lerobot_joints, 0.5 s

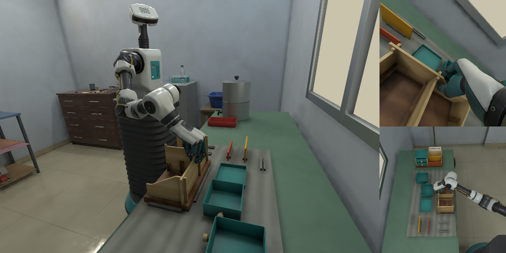R joints 40 35 72 45 -77 -21, 594 -458 112, 0 4 -100, 98 21 1, 1, tips 15 38 124, 23 54 125, 6 53 125, -10 38 59, -21 40 53. Torso joints 308. Base. Camera 863 -936 411, -48 82 -32, 87 49 -5
{"j1.pos": 40.5, "j2.pos": 34.6, "j3.pos": 72.0, "j4.pos": 44.8, "j5.pos": -77.0, "j6.pos": -21.0, "grip.pos": 1, "thumb_x.pos": 15.0, "thumb_y.pos": 37.8, "thumb_z.pos": 123.8, "index_x.pos": 23.1, "index_y.pos": 53.8, "index_z.pos": 125.2, "middle_x.pos": 5.7, "middle_y.pos": 53.4, "middle_z.pos": 124.7, "ring_x.pos": -9.6, "ring_y.pos": 38.2, "ring_z.pos": 58.6, "little_x.pos": -20.8, "little_y.pos": 39.6, "little_z.pos": 53.1, "t1.pos": 308.4, "forward.pos": 0.0, "left.pos": 0.0, "turn_left.pos": 0.0}

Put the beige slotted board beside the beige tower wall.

{"j1.pos": 41.5, "j2.pos": 35.0, "j3.pos": 72.9, "j4.pos": 44.9, "j5.pos": -78.8, "j6.pos": -20.2, "grip.pos": 8, "thumb_x.pos": 15.2, "thumb_y.pos": 32.9, "thumb_z.pos": 124.0, "index_x.pos": 23.2, "index_y.pos": 58.3, "index_z.pos": 125.4, "middle_x.pos": 5.8, "middle_y.pos": 57.8, "middle_z.pos": 124.8, "ring_x.pos": -9.8, "ring_y.pos": 38.1, "ring_z.pos": 58.4, "little_x.pos": -21.1, "little_y.pos": 40.0, "little_z.pos": 52.6, "t1.pos": 308.3, "forward.pos": 0.0, "left.pos": 0.1, "turn_left.pos": 0.0}
